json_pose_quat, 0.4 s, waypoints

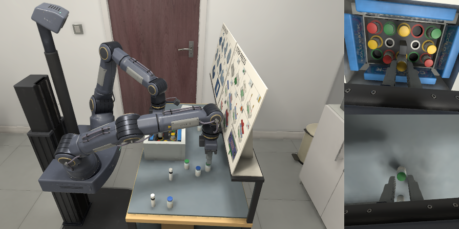R 652 -182 79, 0 0 -100, 1 -100 0, 24. L 421 0 106, 0 0 -100, 1 -100 0, 19. Base. Camera 559 -954 774, -7 85 -52, 100 7 -2
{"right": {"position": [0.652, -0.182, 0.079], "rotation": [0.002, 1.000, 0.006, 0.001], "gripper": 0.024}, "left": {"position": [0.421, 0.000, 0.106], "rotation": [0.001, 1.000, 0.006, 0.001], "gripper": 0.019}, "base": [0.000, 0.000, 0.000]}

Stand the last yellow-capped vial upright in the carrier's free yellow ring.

{"right": {"position": [0.652, -0.183, 0.071], "gripper": 0.037}, "left": {"position": [0.421, 0.000, 0.095], "gripper": 0.000}}
